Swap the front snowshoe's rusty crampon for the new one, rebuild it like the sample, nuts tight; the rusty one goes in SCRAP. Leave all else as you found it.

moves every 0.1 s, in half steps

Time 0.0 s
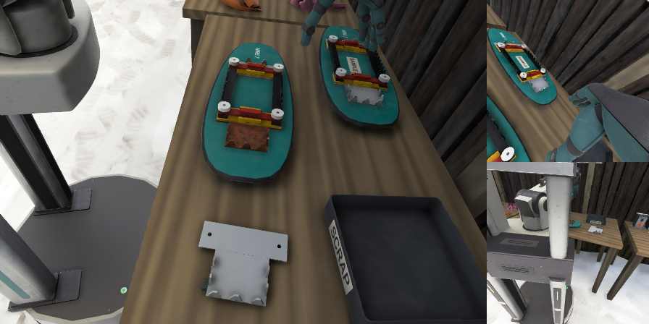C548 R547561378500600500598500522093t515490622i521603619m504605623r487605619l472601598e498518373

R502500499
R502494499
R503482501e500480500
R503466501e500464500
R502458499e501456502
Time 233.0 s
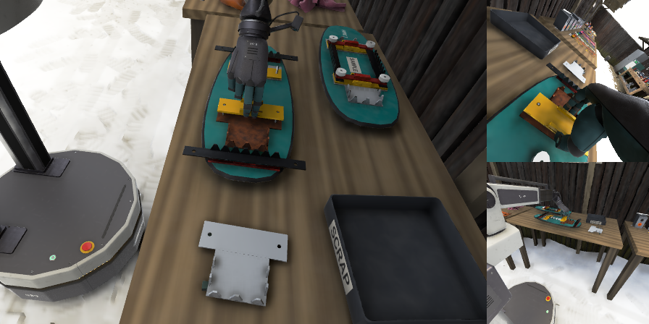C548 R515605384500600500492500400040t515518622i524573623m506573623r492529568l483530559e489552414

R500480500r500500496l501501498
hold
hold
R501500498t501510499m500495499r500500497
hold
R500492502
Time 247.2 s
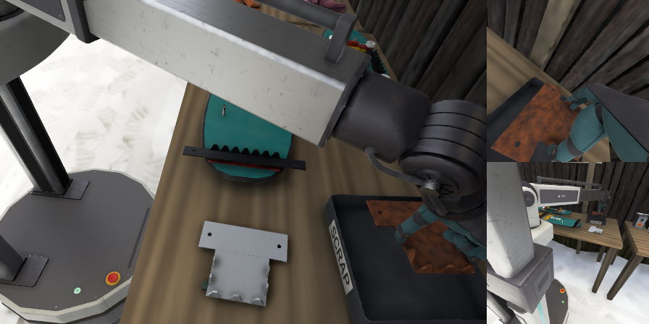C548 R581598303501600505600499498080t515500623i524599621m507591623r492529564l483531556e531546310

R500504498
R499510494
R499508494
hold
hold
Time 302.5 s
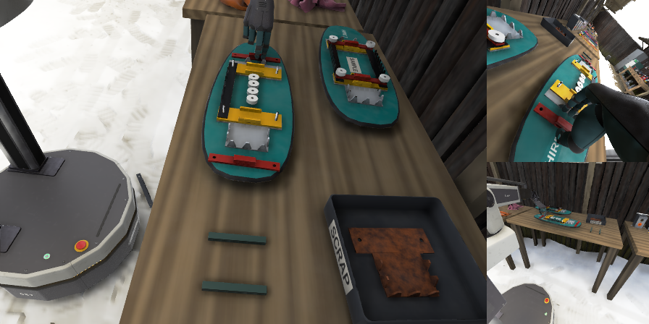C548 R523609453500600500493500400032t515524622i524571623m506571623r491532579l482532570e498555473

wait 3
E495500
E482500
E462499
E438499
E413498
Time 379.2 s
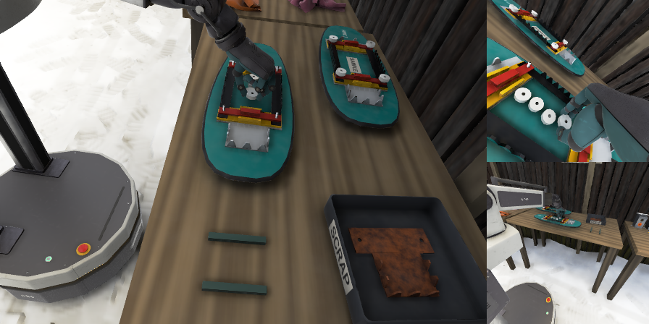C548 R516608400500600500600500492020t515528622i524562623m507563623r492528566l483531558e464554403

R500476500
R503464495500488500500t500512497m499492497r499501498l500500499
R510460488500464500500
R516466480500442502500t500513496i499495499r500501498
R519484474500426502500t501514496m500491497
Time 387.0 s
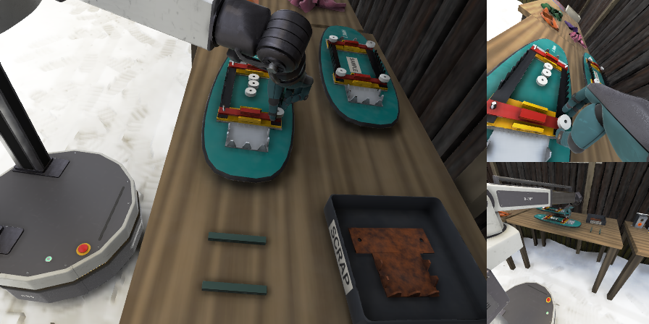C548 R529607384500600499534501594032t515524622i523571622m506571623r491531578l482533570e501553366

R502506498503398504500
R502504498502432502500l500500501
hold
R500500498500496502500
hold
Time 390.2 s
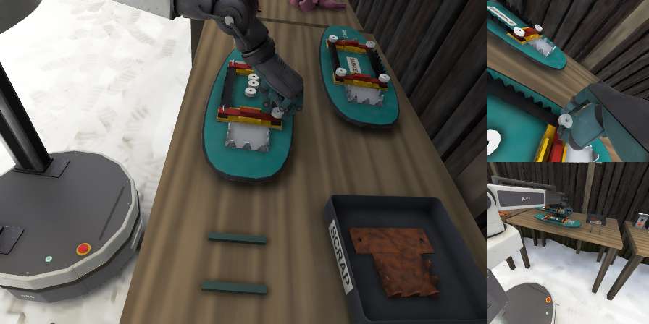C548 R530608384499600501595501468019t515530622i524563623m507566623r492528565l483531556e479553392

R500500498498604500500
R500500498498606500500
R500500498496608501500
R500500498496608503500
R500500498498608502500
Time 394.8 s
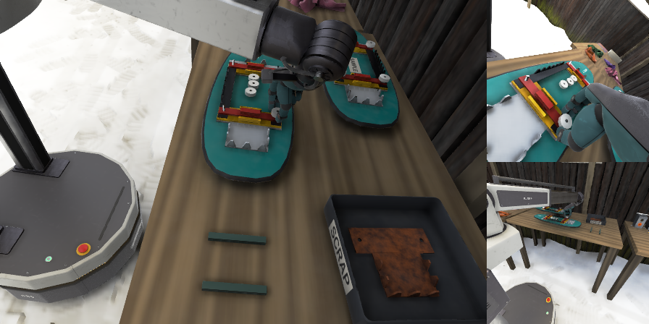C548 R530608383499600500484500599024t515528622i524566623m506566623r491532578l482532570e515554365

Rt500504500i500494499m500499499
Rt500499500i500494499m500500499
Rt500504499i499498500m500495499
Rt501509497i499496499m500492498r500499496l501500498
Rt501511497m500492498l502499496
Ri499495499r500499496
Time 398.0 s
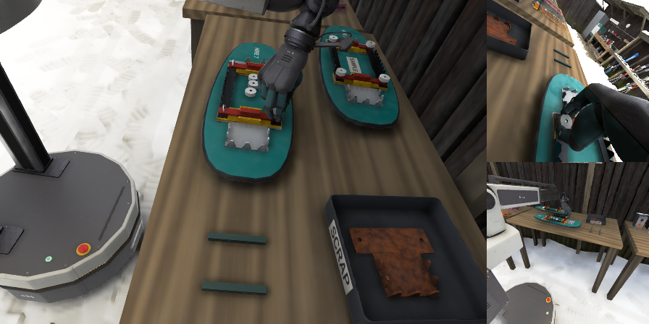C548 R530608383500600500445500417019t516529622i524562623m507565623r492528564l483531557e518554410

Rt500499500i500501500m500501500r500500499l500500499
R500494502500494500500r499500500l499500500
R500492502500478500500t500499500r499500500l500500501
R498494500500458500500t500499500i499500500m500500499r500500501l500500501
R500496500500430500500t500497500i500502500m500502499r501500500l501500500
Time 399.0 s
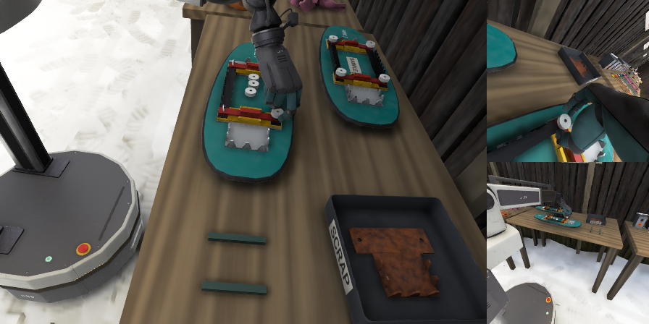C548 R530607384498600500561501421033t515524622i524572623m507571623r492529572l482531565e489552408

R498500498502394498500r500501503l500501504
R498500498502396498500r500501503
R499498496502396498500r499501503l500501502
R501498496502396498500r499501503l500501502
R501498496502394498500l500501502
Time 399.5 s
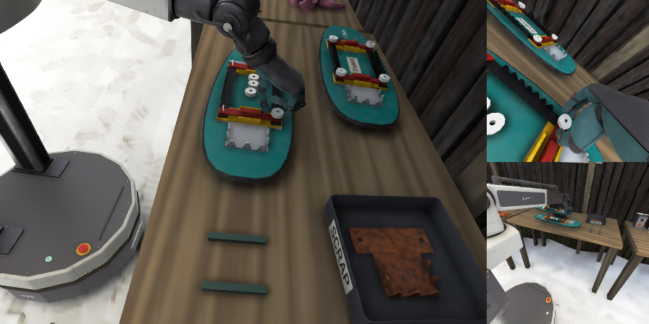C548 R530607384499600499600501507032t515524622i524571623m507571623r491531577l482532568e479552388

R501498496502392500500
R502498498504392499500r500500501
R502500498504392499500l501500501
R501502496502392500500
R501502496502390502500
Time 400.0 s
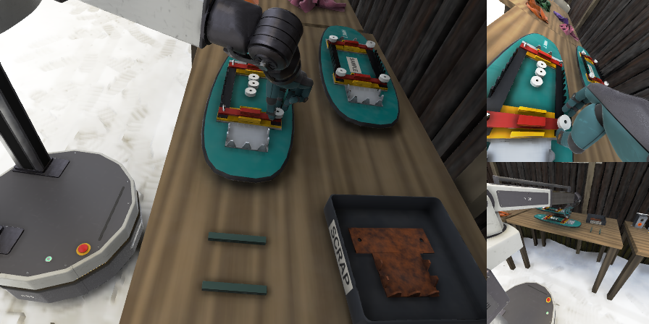C548 R530607384500600499546501589032t515524622i524571623m507571623r491531578l482532570e495553368

R501504496502390502500l500500501
R501506496502394502500
R502504498502428502500
R502502500500472502500
hold
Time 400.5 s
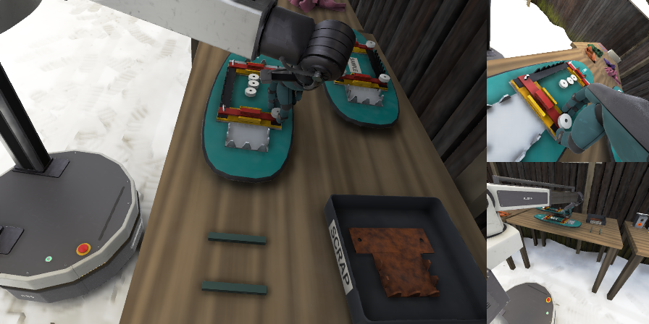C548 R530608384500600500484500599032t515524622i524571623m507571623r491531579l482532570e514554365

R500500498500500502500
Ri500501500m500498499
Rt500504500i500497500m500494499
hold
Rt500504500m500496500
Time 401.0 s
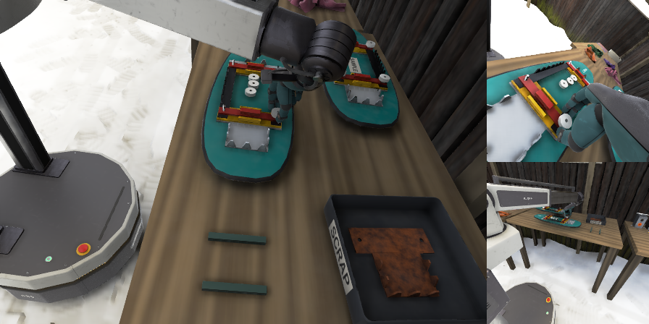C548 R530608383499600500484500599026t515527622i524569623m507567622r491531579l482532570e515554365

Rt500504500i500497500
Rt500499500i500497500m500501500
Ri500497500
Ri500497500
Ri500497500
Ri500497500
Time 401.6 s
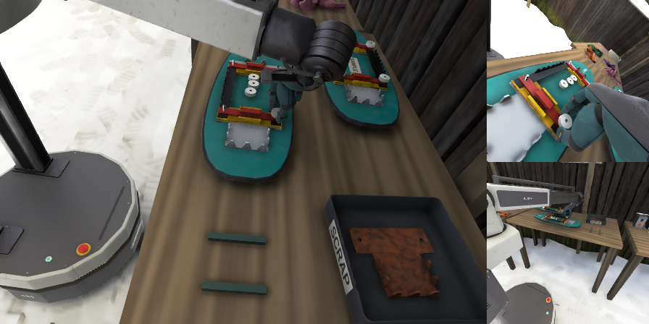C548 R530608383499600500484500599024t515527622i524564623m507567623r491531579l482532570e515554365

Ri500496500
Rt501504500i499499500m500498500r500500499
Rt501510498i499497499m499496499r500499496l501500498
Rt501512496i499495498m499494498l502499496
Rt501508498i499496499m500496499r500499496
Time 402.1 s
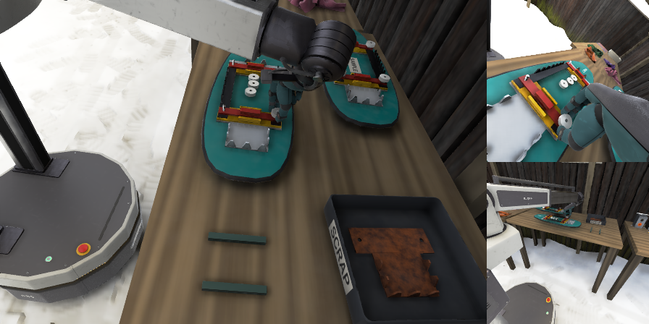C548 R530608383499600500484500599021t515529622i524563623m506566623r491531577l482532569e515554365

R500500500500520500500t501509498i499494499m500495499r500499496l502499496
R500498500500546500500r500499496l501499496
R500500500500572500500r500499496l501499496
R500500500500594500500t501509497m500494498r500499496l501499496
R500500500500604500500r500499496l501500497
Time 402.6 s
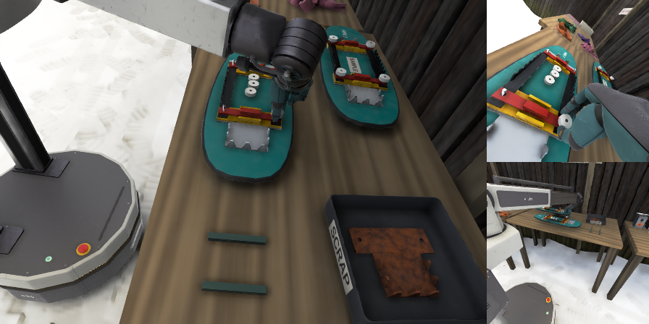C548 R530608384499600500536500593020t515530622i524563623m506566623r491529571l484530561e501554365

R500500500500606498500t501511497m500494498r500499496
R500500500498606498500t501513496i499493498m500493497r500499496l500501498
R500500500498606498500r500500496
R502502500498608498500m499492497r500500496l500501498
R502500500498608500500t502512496
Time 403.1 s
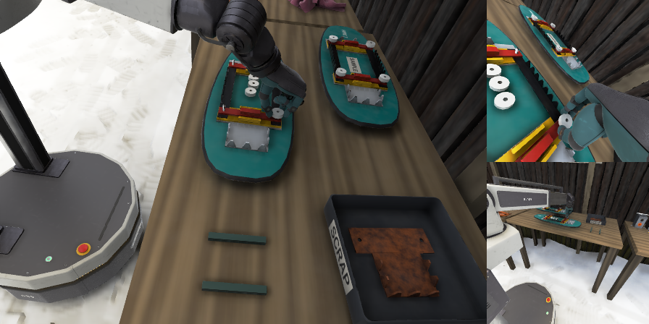C548 R530608384499600501598501518019t514530622i524563623m507566623r492528567l483531557e480553382

R500500500498604500500r500500497
R500500500496602499500
R502500498496604501500
R502500498498606500500
R502500498496608501500
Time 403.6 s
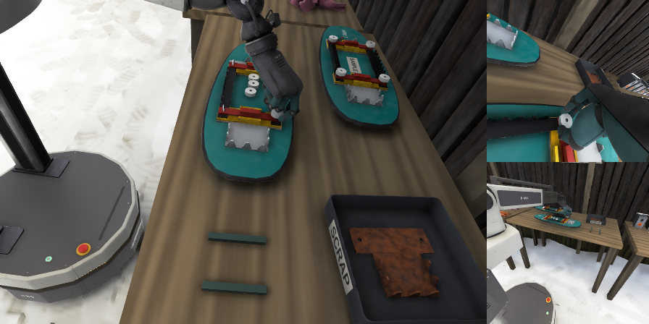C548 R530608384500600502570501428019t515531621i524563623m506566623r492528565l483531556e484553404

R500500498496606503500
R500500498498606502500
R500500498498608502500
R500498498498608502500
R500498498498606502500
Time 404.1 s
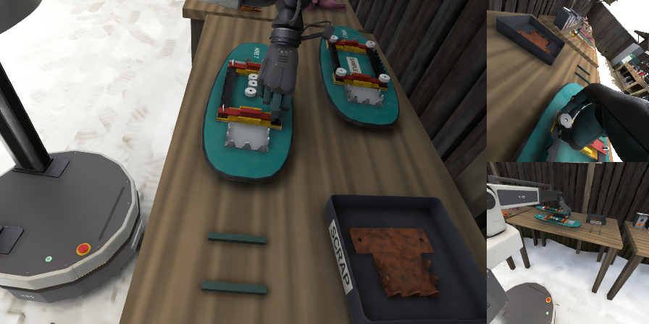C548 R530608384501600501485501401019t516530622i524563623m506566623r492528565l483531556e509554412

R500498498498572502500
R500498498500530502500
Rt500509497i498494499m500494498r500501498
Rm500495498
Ri499495499r500500498
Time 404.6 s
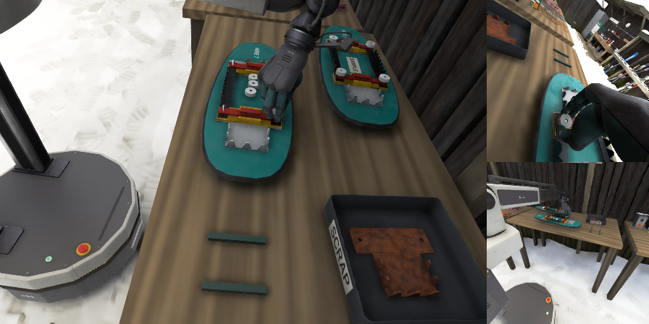C548 R530608383500600500444500417020t515529622i524563623m506566623r492529564l483531556e518554410

Rt500504499i500498499m500498499r500500499
R498498500500498500500t500501500i501500500m500501500r500499500
Rt500499500i500501500
R500496500500496500500m500501500
R500494500500484500500t500499500i500501500m500501500
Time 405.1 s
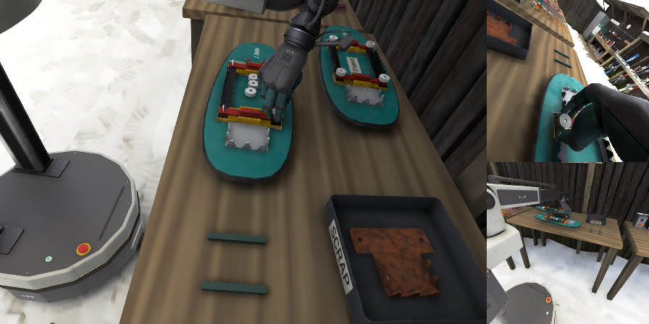C548 R530608383500600500447500415023t516528622i524565623m506567623r492528565l483531556e518554410

R500494498500466500500t500498500i500502500m500502500
R500496498500438500500t500497500i500504500m500503500
R500498500502410500500i500503500
R500498500502396500500i500503500r500500503l500500502
R500500500500392500500m500501500l499500508
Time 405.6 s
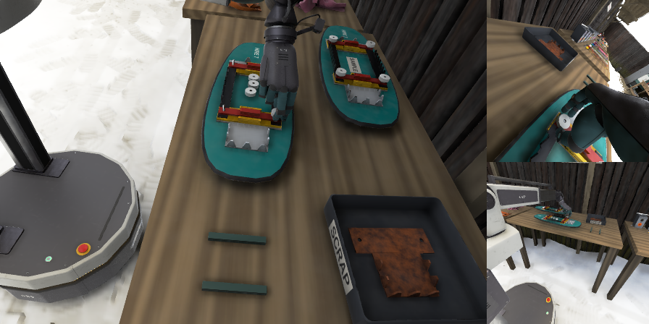C548 R530607384499600501518501402030t516525622i524569623m506570623r492528567l483531557e500552412

R500500500500390498500t500499500i499502500r499502507l499500506
R498500498502392498500r500501506l499501507
R498500498502394498500r500501505
R500500498502396498500r500501503l501500506
R500498498502396498500r499502504l500501505
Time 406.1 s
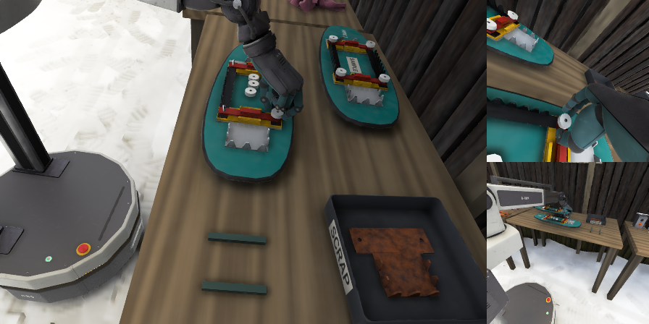C548 R530607384498600500593502463032t515524622i523571623m506571623r492530575l482532567e480552398

R499498496502396498500r500501503l500501504
R501498496504396497500r500501502
R501500496504394499500
R501500496504392499500
R502498498504392499500l500500501
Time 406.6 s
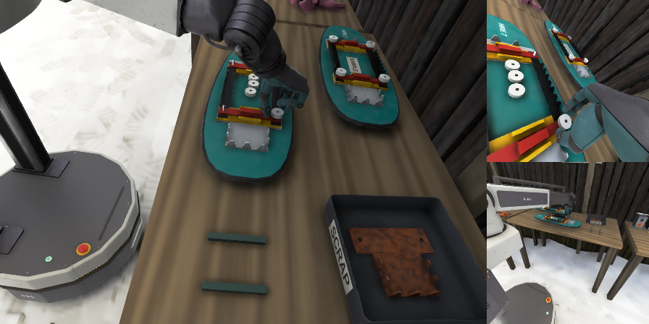C548 R529607384499600499581501559032t515524622i523571623m506571623r492531578l482533570e485552375

R502498498504392499500
R502500498502392502500
R501504496502392502500
R501508496502392502500
R504506497502416502500
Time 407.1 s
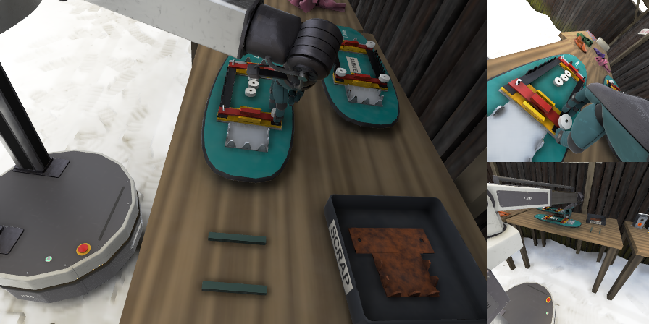C548 R529608383501600500494500600032t515524622i523571623m506571623r492531578l482532570e509554364

R504502499503460504500
hold
R500500498500498502500
hold
hold
Rt500503500i500496500m500497500
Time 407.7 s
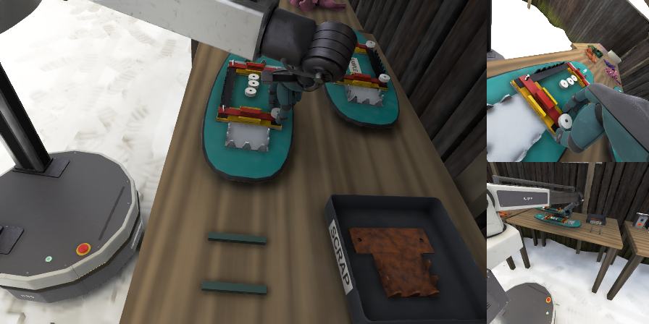C548 R530608383499600500484499599032t515524622i523571623m506571623r492531578l482532570e515554365

Rt500505500i500495500m500495500
Ri500495500
Rt499504500i500494500m500495500
Rt499504500i500495499m501500500
Rt500499500
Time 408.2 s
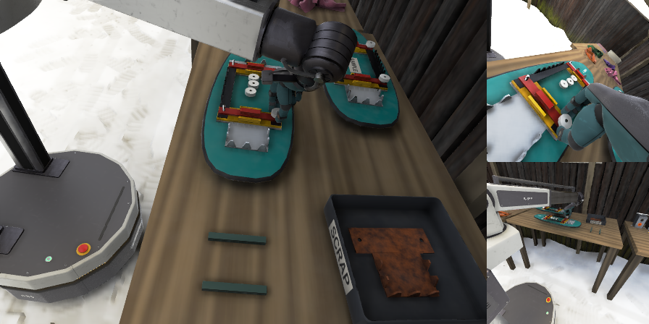C548 R530608383499600500484499599022t515528622i524564623m506566623r492531578l482532570e515554365

Rt501505499i500498500m500497499r500500499l501500500
Rt501510497i499496500m499493498r500499496l501499497
Rt501511496m499494498l502499496
Rt501511497i499494499r500499496
R500500500500514498500m500494498r500499496l502500496
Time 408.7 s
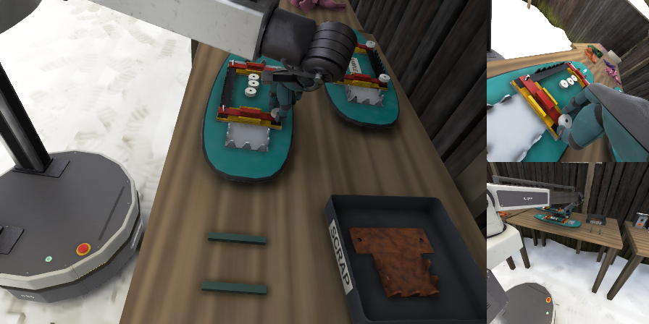C548 R529608383499600500484499599020t515530622i523563623m506566623r492530575l483531566e515554365

R500500500498538498500r500499496l501499496
R500500500498564498500r500499496l501499496
R502500500500588498500r500499496l501499496
R502500500500602500500t501512496i499494499m499493498r500499496l501500496
R500500500500606500500t501514496r500499496
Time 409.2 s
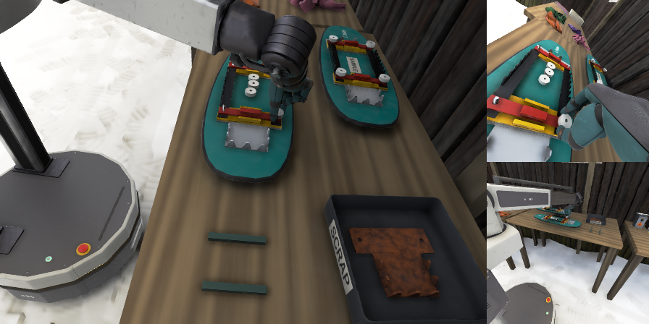C548 R530608384499600499539501592020t516530622i524563623m507566623r492529570l484530561e497554366

R500500500500606498500t501515495i499493499m499492498r500499496
R502500500500608498500m500492497r500500496l500501498
R502500500500606498500
R500500500498606500500
R500500500498604500500r500500497
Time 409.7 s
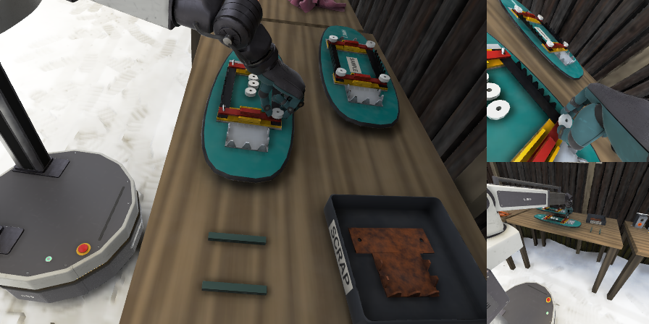C548 R530608384499600501599501515019t515530622i524563623m506566623r492528565l483531557e479553385

R502500500498602498500
R502500500496604501500
R502500498496606503500
R502500498496606501500
R500500498496608501500
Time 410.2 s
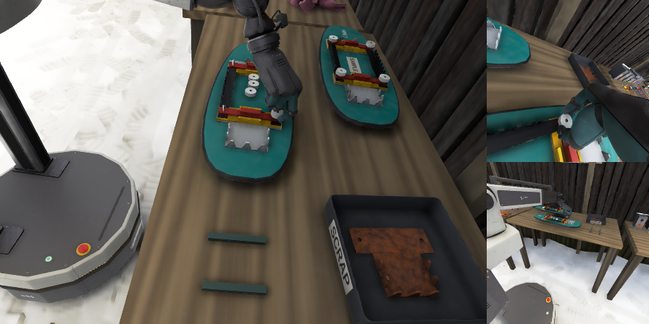C548 R530608384500600501559501419019t515530622i524563623m507566623r492528564l483531556e486554406

R500500498498608502500
R500498498498608502500
R500498498498608502500
R500500498500606502500
R500498498500584502500
